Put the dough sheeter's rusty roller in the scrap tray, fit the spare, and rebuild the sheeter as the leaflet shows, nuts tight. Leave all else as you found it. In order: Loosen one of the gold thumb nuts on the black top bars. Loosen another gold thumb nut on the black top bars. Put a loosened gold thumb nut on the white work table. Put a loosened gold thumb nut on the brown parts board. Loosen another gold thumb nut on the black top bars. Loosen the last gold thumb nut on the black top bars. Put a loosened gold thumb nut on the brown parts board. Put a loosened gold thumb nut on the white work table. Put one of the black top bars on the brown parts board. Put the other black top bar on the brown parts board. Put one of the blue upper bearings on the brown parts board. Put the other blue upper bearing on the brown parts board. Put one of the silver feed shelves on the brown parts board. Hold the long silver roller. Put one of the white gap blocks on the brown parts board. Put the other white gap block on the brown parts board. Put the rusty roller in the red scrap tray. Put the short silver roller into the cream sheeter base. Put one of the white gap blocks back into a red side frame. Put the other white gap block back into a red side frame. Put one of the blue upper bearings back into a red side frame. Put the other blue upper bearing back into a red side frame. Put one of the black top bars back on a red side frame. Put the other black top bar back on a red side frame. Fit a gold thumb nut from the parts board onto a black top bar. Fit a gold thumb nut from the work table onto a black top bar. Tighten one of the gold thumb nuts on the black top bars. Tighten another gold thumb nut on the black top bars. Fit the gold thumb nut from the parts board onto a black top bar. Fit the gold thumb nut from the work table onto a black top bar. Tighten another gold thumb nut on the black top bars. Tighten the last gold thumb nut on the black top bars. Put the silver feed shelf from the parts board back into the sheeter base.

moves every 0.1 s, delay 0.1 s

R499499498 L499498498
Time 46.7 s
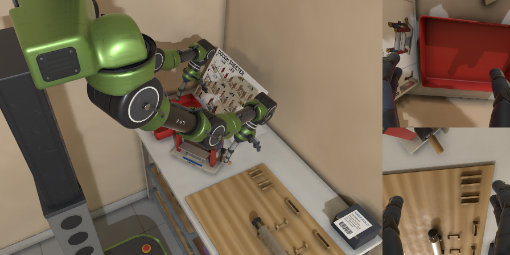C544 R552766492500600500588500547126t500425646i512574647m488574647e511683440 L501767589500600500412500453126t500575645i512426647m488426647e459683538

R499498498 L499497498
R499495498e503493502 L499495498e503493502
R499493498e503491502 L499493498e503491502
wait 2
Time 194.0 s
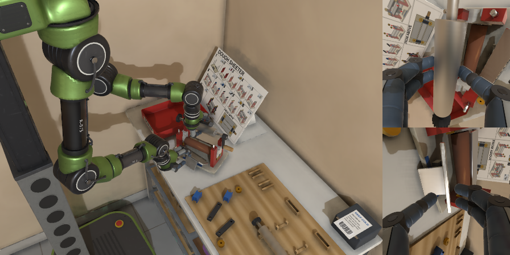C544 R494784501557556561536417542026t500478646i512521647m488521647e417703416 L512757523531582549457558431029t500524644i512477646m488478646e417695520

L497440512511506493500
R499500500 L495439523512510492500
L494437532512511492500
L493438540511512492500
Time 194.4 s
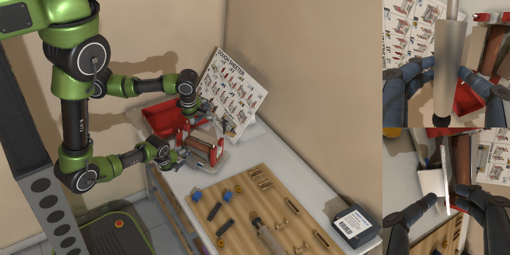C544 R494785502556555562536417542026t500478646i512521647m488521647e417703416 L512739526541572556458569441029t500524644i512477646m488478646e412697519

L493438543511512491500
L493439545511513491500
L493440545511513490500
L493440545510513490500
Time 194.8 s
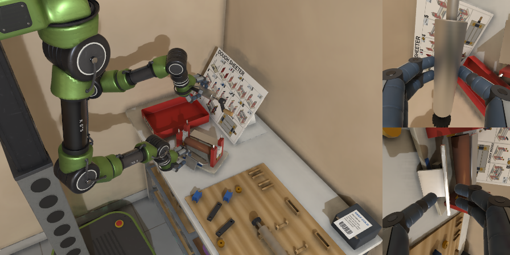C544 R494785502556555562536417542026t500478646i512521647m488521647e417703416 L511719539555561557458579455029t500524644i512477646m488478646e406700523

L493440545510513489500
L493439545510514489500
L494439545509514488500
R499499500 L493439545508513488500
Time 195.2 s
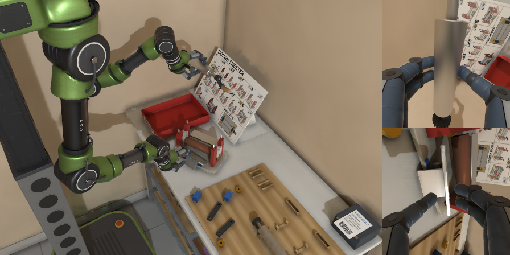C544 R494785502556555562536417542026t500478646i512521647m488521647e417703416 L510700554570548553462588470029t500524644i512478646m488478646e403701527

L493439545508512489500
L493439545507512489500
L494439544506512489500
L494440544506512489500
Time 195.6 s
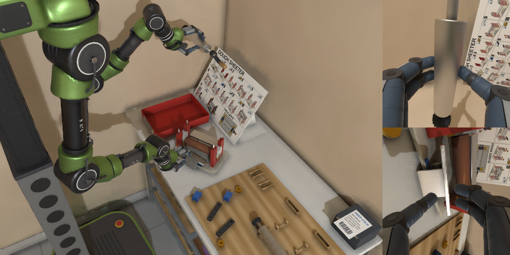C544 R494785502556555562536417543026t500478646i512521647m488521647e417703416 L508680568582535545470594483029t500524644i512478646m488478646e404701533

L494443542505511489500
L494454534505510490500
L495467524504508492500
L496482513502505495500
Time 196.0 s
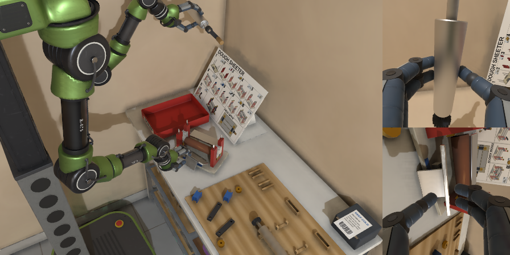C544 R494785502556555562536417543026t500478646i512521647m488521647e417703416 L507662581591522535479597491029t500524644i512478646m488478646e408698542

hold
hold
L499497499501500499500
hold
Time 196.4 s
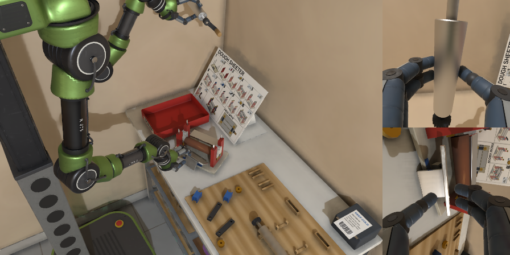C544 R494785502556555562535417543026t500478646i512521647m488521647e417703416 L506658585593518531483598494029t500524644i512478646m488478646e408697544

hold
hold
R504505506
R510510512499500501500
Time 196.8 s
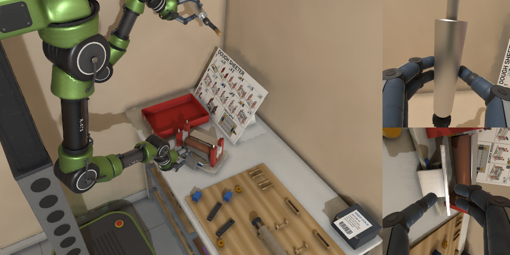C544 R494785502556555562536417543026t500478646i512521647m488521647e417703416 L507658585593517531484599495029t500524644i512478646m488478646e408698544

R516515518
R517517520
R513513515
R507507509
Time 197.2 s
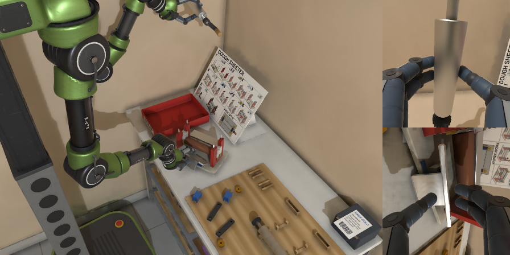C544 R499790508555556561536417543026t500478646i512521647m488521647e422705422 L507658585593517531484598495029t500524644i512478646m488478646e408698544

hold
hold
hold
hold
